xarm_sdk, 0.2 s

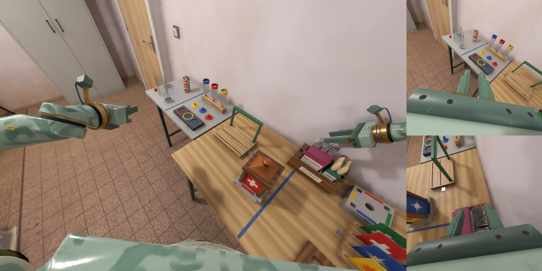R 547 -491 195, 47 47 -75, 70 -71 0, 46. L 486 302 331, 87 -8 -49, -10 -100 0, 19. Base. Head 6 49. Camera 124 7 630, 66 7 -75, 10 -100 0
right.set_servo_cartesian([546.7, -491.3, 195.0, -179.8, -41.6, 44.6])
right.set_gripper_position(354)
left.set_servo_cartesian([485.5, 302.0, 330.7, 179.8, -60.8, -5.4])
left.set_gripper_position(149)
base.move(0.0, 0.0, 0.0)
head.move(5.7, 48.8)

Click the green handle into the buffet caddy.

right.set_servo_cartesian([564.9, -449.6, 217.3, -179.6, -43.0, 44.4])
left.set_servo_cartesian([485.9, 302.2, 330.4, 179.8, -60.8, -5.4])
base.move(-0.1, 0.1, 0.0)
